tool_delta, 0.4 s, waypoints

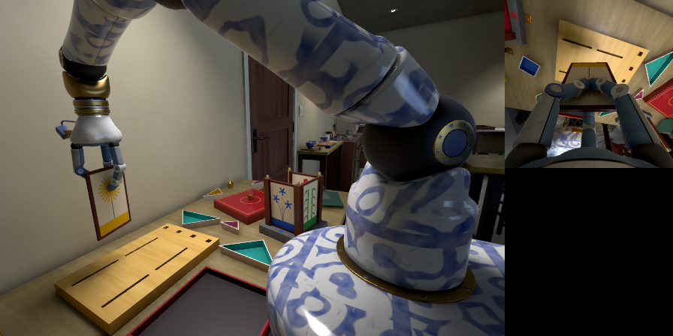R -328 138 476, -1 100 1, 68 0 73, 0, tips 0 -7 146, 6 3 146, -10 6 146. Base. Camera 364, -1 23 97, 100 3 0

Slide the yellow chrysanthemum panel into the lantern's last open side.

R469587457499501430509t500515491i480489485m522488485 B500500500
